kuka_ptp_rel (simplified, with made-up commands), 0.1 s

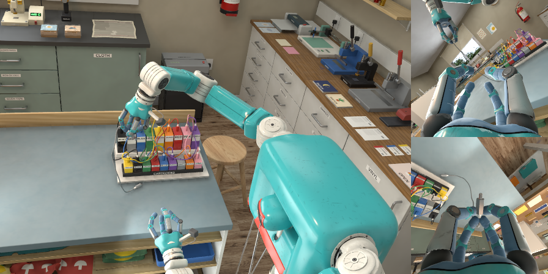R joints 76 74 -41 100 84 -103 45, 502 -369 359, 34 -6 -94, 94 -6 35, 9, tips 0 -14 122, 15 0 122, 0 8 119, -10 0 120. L joints 60 20 -84 82 -132 -33 -75, 416 -152 184, 8 -96 25, -100 -8 0, 31, tips 0 22 123, 22 0 123, 0 -22 123, -22 0 123. Torso joints 512. Base. Camera 623 744 1123, -27 -78 -56, -96 24 12

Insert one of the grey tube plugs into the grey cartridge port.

R: PTP_REL {A1 2.48, A2 0.60, A3 -0.45, A4 0.44, A5 -0.14, A6 0.38, A7 6.30}
R: GRIP(0.0)
L: PTP_REL {A1 -0.05, A2 0.04, A3 0.02, A4 0.10, A5 0.00, A6 0.03, A7 -0.07}
